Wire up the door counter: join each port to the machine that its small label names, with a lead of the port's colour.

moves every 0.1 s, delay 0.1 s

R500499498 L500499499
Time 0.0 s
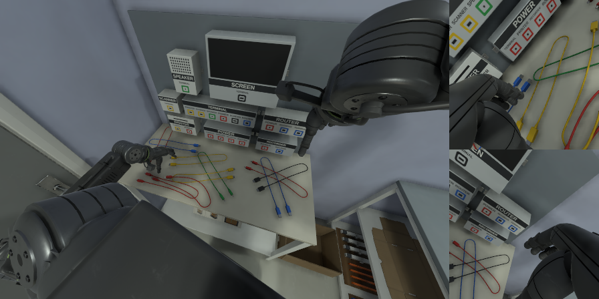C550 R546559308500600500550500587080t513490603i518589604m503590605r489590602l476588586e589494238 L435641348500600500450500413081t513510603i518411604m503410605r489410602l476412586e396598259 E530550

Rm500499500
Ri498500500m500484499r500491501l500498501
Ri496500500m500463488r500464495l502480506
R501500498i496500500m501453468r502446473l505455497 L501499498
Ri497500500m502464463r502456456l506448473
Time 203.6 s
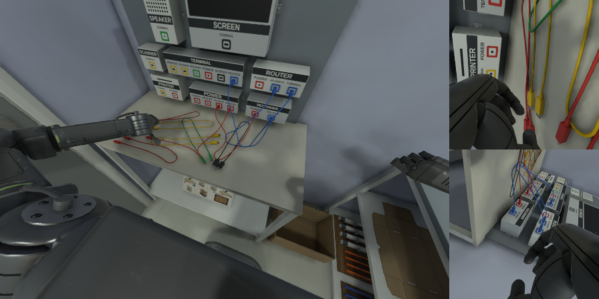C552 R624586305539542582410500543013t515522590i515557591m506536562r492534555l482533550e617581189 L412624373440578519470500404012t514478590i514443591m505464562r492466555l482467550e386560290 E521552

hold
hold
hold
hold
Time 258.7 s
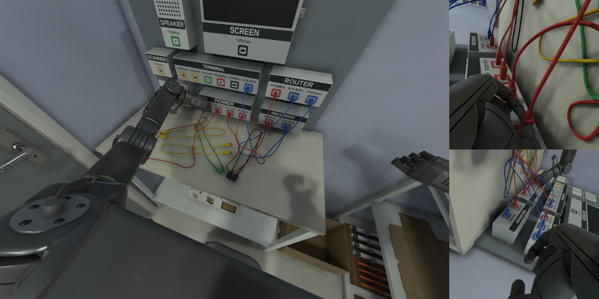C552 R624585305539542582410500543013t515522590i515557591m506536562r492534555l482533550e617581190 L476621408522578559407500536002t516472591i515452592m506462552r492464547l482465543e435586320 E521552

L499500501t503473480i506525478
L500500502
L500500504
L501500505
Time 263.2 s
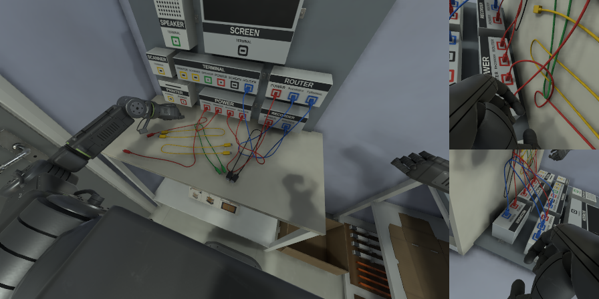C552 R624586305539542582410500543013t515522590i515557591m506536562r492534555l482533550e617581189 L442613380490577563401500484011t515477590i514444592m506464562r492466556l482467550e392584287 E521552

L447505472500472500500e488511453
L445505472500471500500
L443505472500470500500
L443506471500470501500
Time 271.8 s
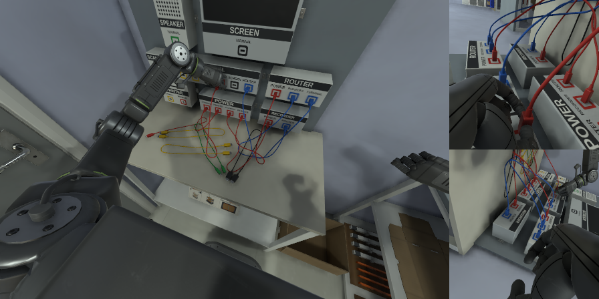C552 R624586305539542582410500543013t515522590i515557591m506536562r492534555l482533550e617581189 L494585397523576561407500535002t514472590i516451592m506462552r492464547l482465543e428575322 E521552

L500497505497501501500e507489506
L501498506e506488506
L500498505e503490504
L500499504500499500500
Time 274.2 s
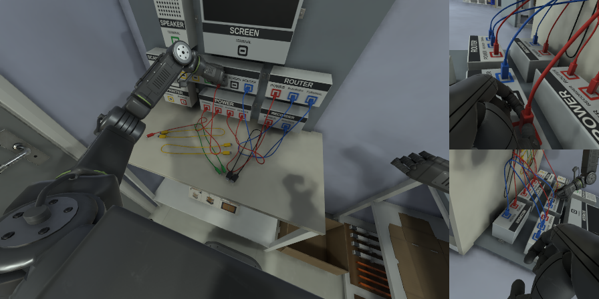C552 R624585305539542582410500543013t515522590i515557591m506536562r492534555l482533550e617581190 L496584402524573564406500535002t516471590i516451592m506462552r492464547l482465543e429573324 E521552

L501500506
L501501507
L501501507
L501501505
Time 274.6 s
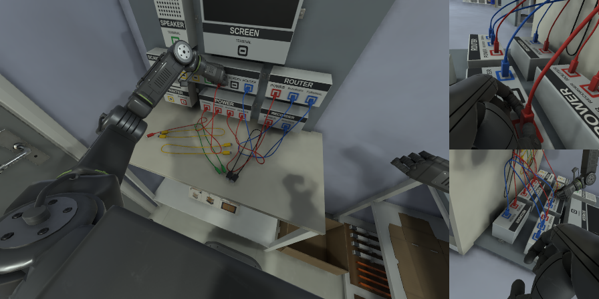C552 R624586305539542582410500543013t515522590i515557591m506536562r492534555l482533550e617581190 L496584404524573564406500535002t517471590i516451592m506462552r492464547l482465543e431573324 E521552

hold
L500501504
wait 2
L499500502
L499500500
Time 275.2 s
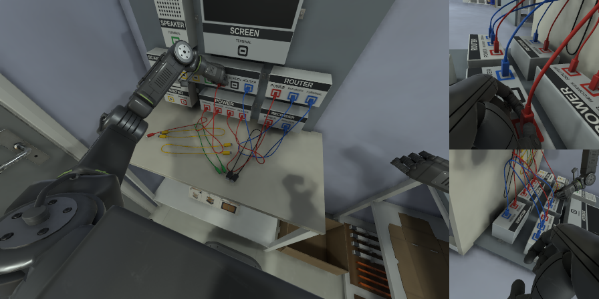C552 R624585305539542582410500543013t515522590i515557591m506536562r492534555l482533550e617581190 L496584404524572565406500535002t517471590i516451592m506462552r492464547l482465542e431573325 E521552

L499500499
L499500498
hold
hold
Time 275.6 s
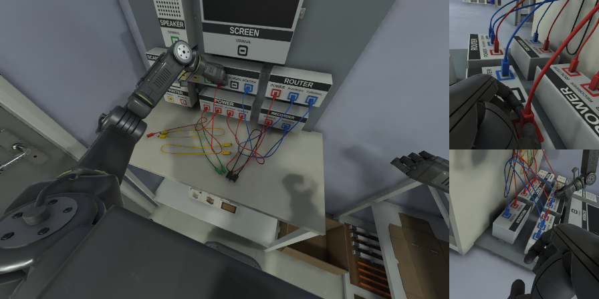C552 R624586305539542582410500543013t515522590i515557591m506536562r492534555l482533550e617581189 L496584403524572565406500535002t517471590i516451592m506462552r492464547l482465542e430573324 E521552

Lt501479485i505521483
Lt500482488i504518486
hold
hold
hold
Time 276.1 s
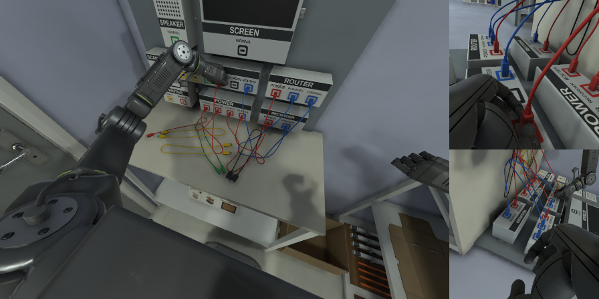C552 R624586305539542582410500543013t515522590i515557591m506536562r492534555l482533550e617581189 L496584403524573564406500535002t516471590i515451592m506462552r492464547l482465543e430573324 E521552

L498499498
hold
hold
Lt500480486i505520484
Lt501478484i506522481
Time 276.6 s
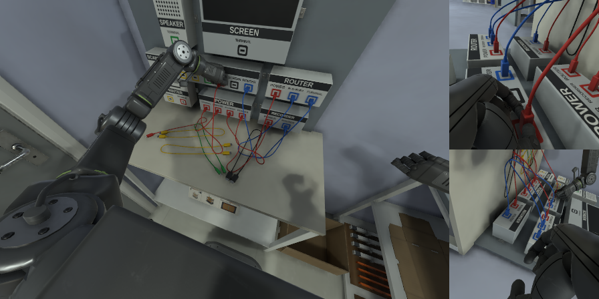C552 R624586305539542582410500543013t515522590i515557591m506536562r492534555l482533550e617581189 L496584403524573564406500535002t516471590i515451592m506462552r492464547l482465543e430573323 E521552

Lt502476482i506524479
hold
hold
hold
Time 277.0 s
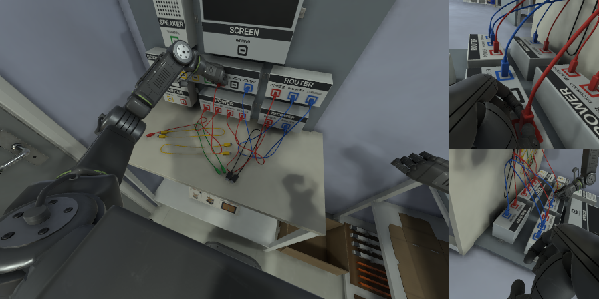C552 R624586305539542582410500543013t515522590i515557591m506536562r492534555l482533550e617581189 L496584403524573564406500535002t516471591i515451592m506462552r492464547l482465543e430573323 E521552

hold
Lt500486492i503514491
Lt500500499i500501500
Lt500501500i500499500
Lt500502500i500498500
Lt500502500i500498500
Lt500503500i500497500
Lt499505500i499494499m500501504r500502502l500501503
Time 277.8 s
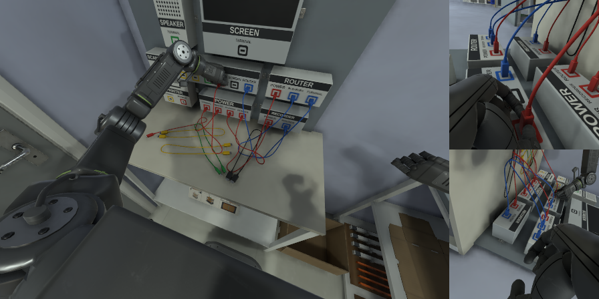C552 R624586305539542582410500543013t515522590i515557591m506536562r492534555l482533550e617581189 L496584402524573564406500535005t516473591i515449593m506462552r492464547l482465543e430573323 E521552

Lt499504500i499496499m500501505r500503503
Lt499502500m500500505r500501505l500502505
Lm500500505r500500503l500501503
Lm500500504r500500502l500500502
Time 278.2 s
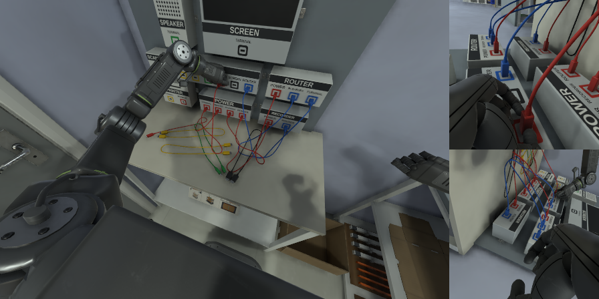C552 R624586305539542582410500543013t515522590i515557591m506536562r492534555l482533550e617581189 L496584403524573564406500535011t515477590i514444592m506463557r492466550l482466546e430573323 E521552

Lm500501504r500500502l500500501
L498494496l500500501
L496486491r500500502l500500501
L492479481r500500502l501500501
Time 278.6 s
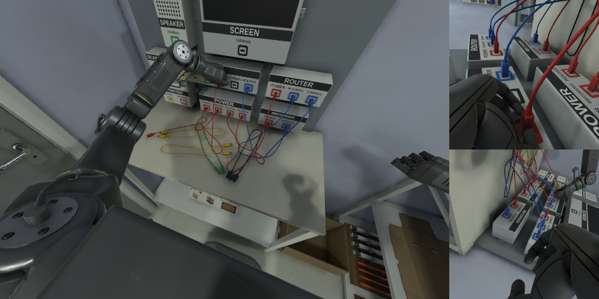C552 R624586305539542582410500543013t515522590i515557591m506536562r492534555l482533550e617581189 L496583402524573564406500535011t515477591i514444592m506463562r492466553l482467548e430573323 E521552

L488475469
L483477457
L479482447r500500501l500500501
L476489440e449497471
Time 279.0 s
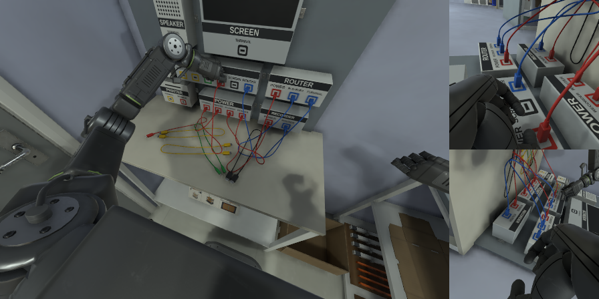C552 R624586305539542582410500543013t515522590i515557591m506536562r492534555l482533550e617581189 L492576393523573565406500534011t515477591i514444592m506464562r492466555l482467549e421572320 E521552

L476495437
L476498436
L476500437
L478501442
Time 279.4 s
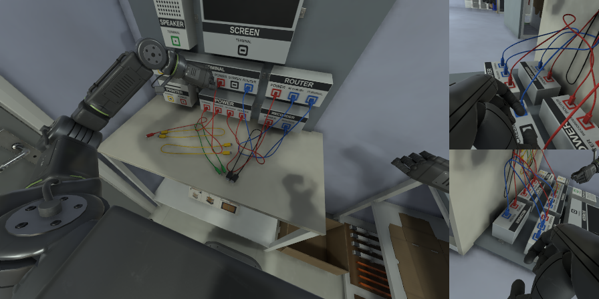C552 R624585305539542582410500543013t515522590i515557591m506536562r492534555l482533550e617581189 L484573372523572565406499534011t515477591i514444592m506464562r492466556l482467550e403570309 E521552

L482501451
L488500466
L494500481
hold
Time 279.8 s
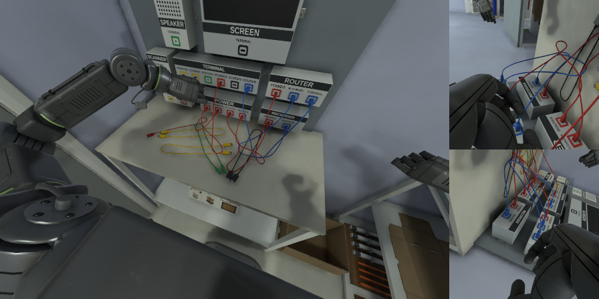C552 R624585305539542582410500543013t515522590i515557591m506536562r492534555l482533550e617581190 L478573355523572565406500534011t515477591i514444592m506464562r492466556l482467550e390561296 E521552

hold
hold
hold
R499498498 L499498499
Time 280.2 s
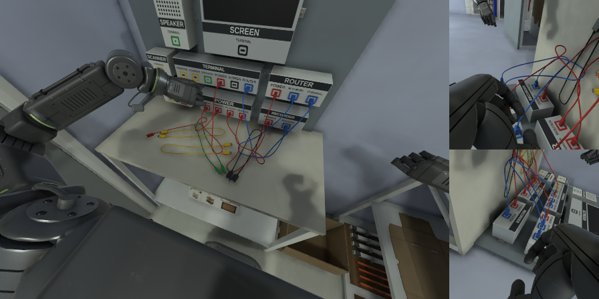C552 R624585305539542582410500543013t515522590i515557591m506536562r492534555l482533550e617581189 L477573353524573564406500535011t515477591i514444592m506464562r492466556l482467550e388560294 E521552

R499494499e500495500 L499494499e500493500
R500488499e500488500 L499488499e500487500
R500482499e500481500 L499481499e500480499
R500476499e500476500 L499476499e500477500
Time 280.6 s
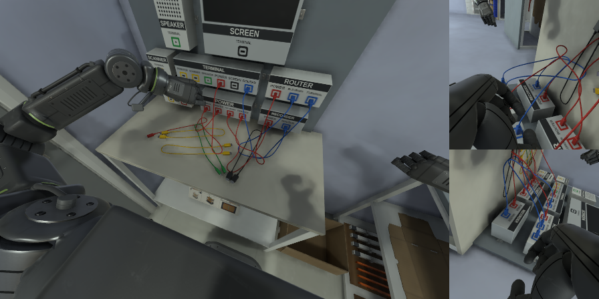C552 R624585305539542582410500543013t515522590i515557591m506536562r492534555l482533550e617581189 L477573353524573564406500535011t515477591i514444592m506464562r492466556l482467550e388560294 E521552

R499470499e501472501 L499471499e501474501
R499467499e502470501 L500467499e501474502
R499469499e501472501 L500469499e501475502
R500470499e501472501 L500470499e501475501
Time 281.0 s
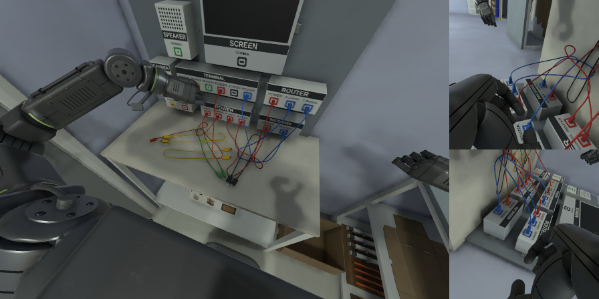C552 R624584305539542582410500543013t515522590i515557591m506536562r492534555l482533550e618581190 L477572353524573564406500535011t515477591i514444592m506464562r492466556l482467550e388560294 E521552

R500472499e500473500 L500472499e500474500
R499472499e500472500 L499472499e500473500
R499473499e500473500 L499473499e500473500
R499473499e500473500 L499473499e500473500
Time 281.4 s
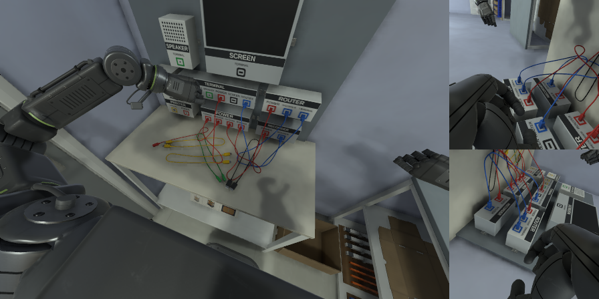C552 R624584305539542582410500543013t515522590i515557591m506536562r492534555l482533550e618581190 L477571353524573564406500535011t515477591i514444592m506464562r492466556l482467550e388560294 E521552

R500473499e500473500 L500473499e500473500
R500471499e501472500 L500472499e500473501
R500473499e501474500 L500474499e500475500
R499475498e500475500 L499475499e500477500
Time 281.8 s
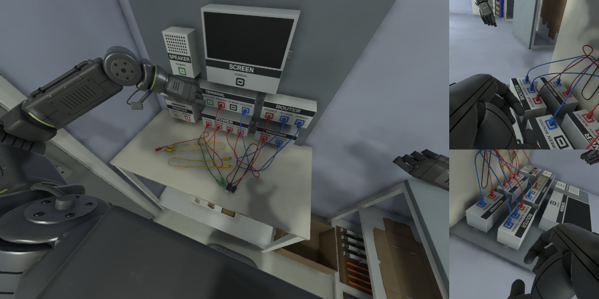C552 R624584305539542582410500543013t515522590i515557591m506536562r492534555l482533550e618581190 L477571353524573564406500535011t515477591i514444592m506464562r492466556l482467550e388560294 E521552

R499475498e500475500 L499475499e500476500
R499475499e500475500 L499474499e500476500
R499474499e500474501 L499474499e500475500
R499474499e500474501 L500474499e500475500
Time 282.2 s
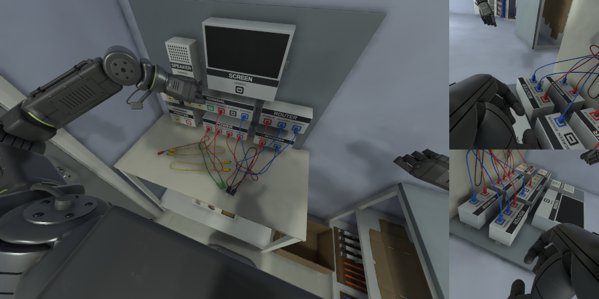C552 R624584305539542582410500543013t515522590i515557591m506536562r492534555l482533550e618581189 L477571353524573564406500535011t515477591i514444592m506464562r492466556l482467550e388559294 E521552

R500476499e500474500 L500476499e500474499
R500480499e499476500 L500480498e499474498
R500486499e499483500 L499486498e499481498
Re500491500
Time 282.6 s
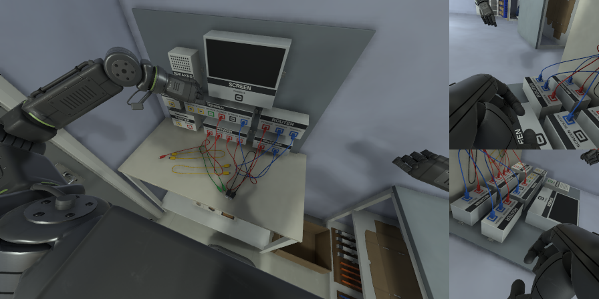C552 R624585305539542582410500543013t515522590i515557591m506536562r492534555l482533550e617581189 L477572353524573564406500535011t515477591i514444592m506464562r492466556l482467550e388560294 E521552

hold
hold
hold
hold
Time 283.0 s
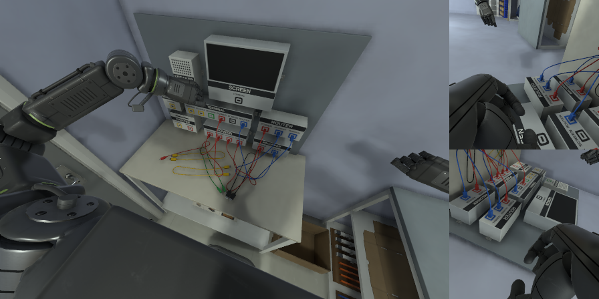C552 R624586305539542582410500543013t515522590i515557591m506536562r492534555l482533550e617581189 L477573353524573564406500535011t515477591i514444592m506464562r492466556l482467550e388560294 E521552

hold
R499499498 B500501499
B498504490
B494509476
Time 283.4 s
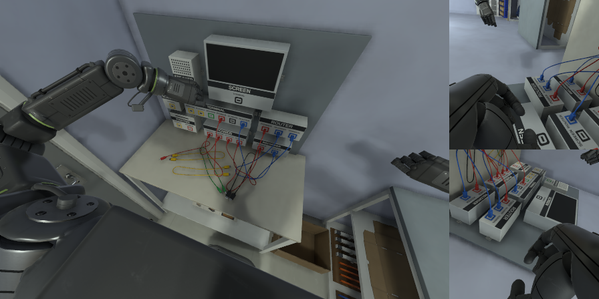C552 R624585305539542582410500543013t515522590i515557591m506536562r492534555l482533550e617581190 L477573353524573564406500535011t515477591i514444592m506464562r492466556l482467550e388560294 E521552

B491516460
B488522446
B486526436
B485529430
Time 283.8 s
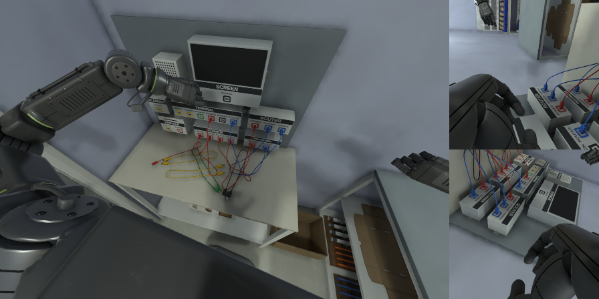C552 R624586305539542582410500543013t515522590i515557591m506536562r492534555l482533550e618581192 L477573353523573564406500535011t515477591i514444592m506464562r492466556l482467550e387559291 E521552

B485530428
B485529430
B486525436
B489521447
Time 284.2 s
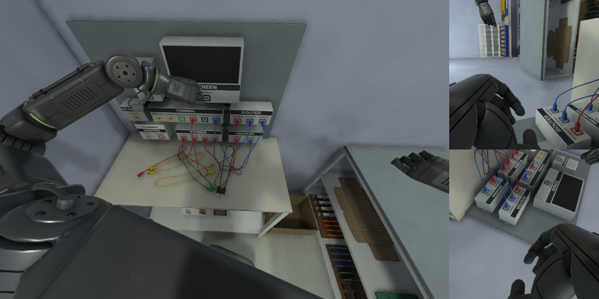C552 R624585305539542582410500543013t515522590i515557591m506536562r492534555l482533550e620581193 L477573354524573564406500535011t515477591i514444592m506464562r492466556l482467550e389560292 E521552

B492516461
B495509477
hold
hold
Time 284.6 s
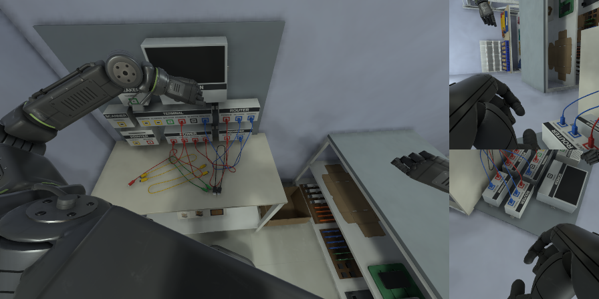C552 R624585305539542582410500543013t515522590i515557591m506536562r492534555l482533550e619581190 L478573354524573564406500535011t515477591i514444592m506464562r492466556l482467550e389560294 E521552

hold
hold
hold
hold
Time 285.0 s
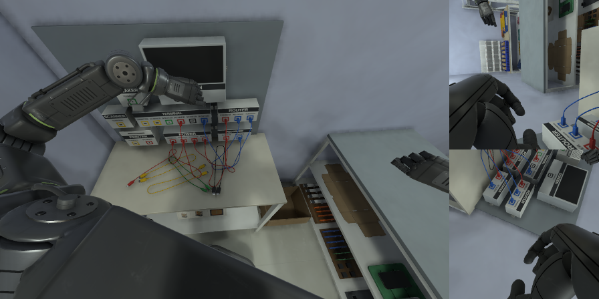C552 R624586305539542582410500543013t515522590i515557591m506536562r492534555l482533550e617581189 L477573353523573564406500535011t515477591i514444592m506464562r492466556l482467550e388560294 E521552

hold
hold
hold
hold
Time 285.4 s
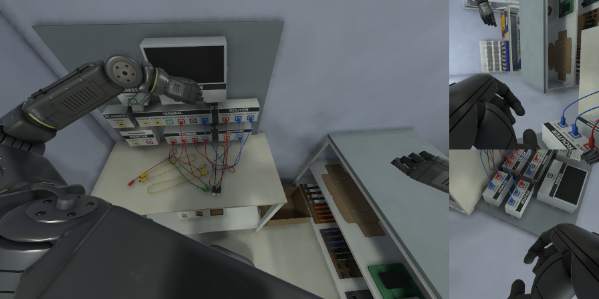C552 R624585305539542582410500543013t515522590i515557591m506536562r492534555l482533550e617581189 L477573353524573564406500535011t515477591i514444592m506464562r492466556l482467550e388560294 E521552

hold
hold
L490509497500492500500
L480519496500484500500
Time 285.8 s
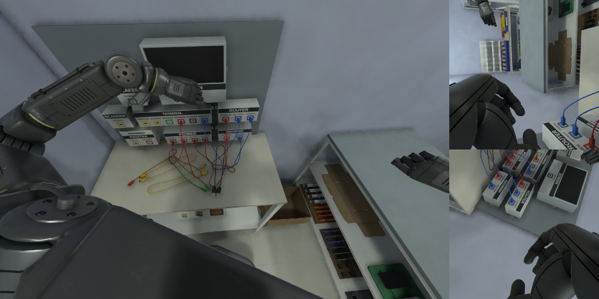C552 R624585305539542582410500543013t515522590i515557591m506536562r492534555l482533550e617581189 L477573353523573564406500534011t515477591i514444592m506464562r492466556l482467550e388560294 E521552

L470530494500476500500
L465534493500473500500
L463537492499471500500
L463538492499470500500
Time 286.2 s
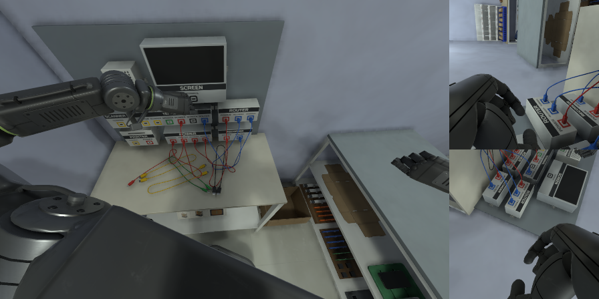C552 R624585305539542582410500543013t515522590i515557591m506536562r492534555l482533550e617581189 L466583352504573568400500506011t515477591i514444592m506464562r492466556l482467550e383546283 E521552

L463538493499469500500
L463537494500469500500
L463537494500469499500
L463537494500468499500
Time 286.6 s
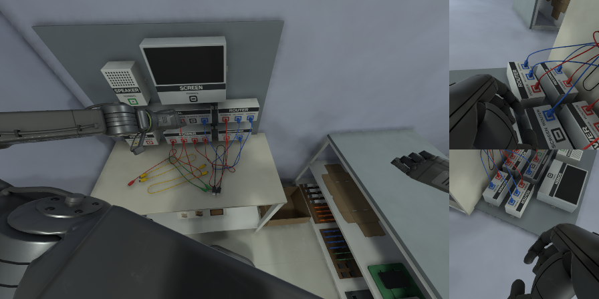C552 R624585305539542582410500543013t515522590i515557591m506536562r492534555l482533550e617581189 L453597350479574564405500470011t515477591i514444592m506464562r492466556l482467550e381539277 E521552

L462537494500468499500
L462538494500468500500
L462538494500468500500
L462538495500468501500
